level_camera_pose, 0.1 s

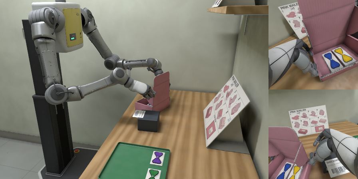R 89 473 1170, 45 74 50, 77 -3 -64, 16, tips 16 28 122, 17 74 123, 7 47 80, -11 43 71. L 185 562 1405, -22 94 -28, -78 0 63, 18, tips 16 -26 119, 18 -73 120, 7 -47 78, -11 -43 70. Base. Camera 1430, 0 35 94, 100 1 0
R522618543545574550577497436016t500500500i500500500m500500500r500500500 L546640601478594472422500563018t500500500i500500500m500500500r500500500 B500500500

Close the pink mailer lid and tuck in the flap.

R520608541539584539576494436017m500501499 L545645601477593472422500563023t499503503i499495503m500500499
